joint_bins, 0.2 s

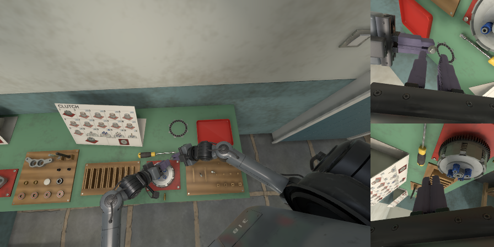R joints -21 12 -11 97 -32 -31 -38, 355 -93 934, 45 51 -74, -89 24 -38, 4. L joints 4 15 -31 85 -56 -23 61, 354 -33 975, 7 -75 -66, 44 61 -66, 22. Torso joints 696. Base. Head -39 69. Camera 203 -36 1803, 28 -23 -93, -64 -77 0

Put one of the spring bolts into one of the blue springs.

128 128 128 128 128 128 128 1 133 124 127 111 126 143 120 61 128 128 128 128 128 128
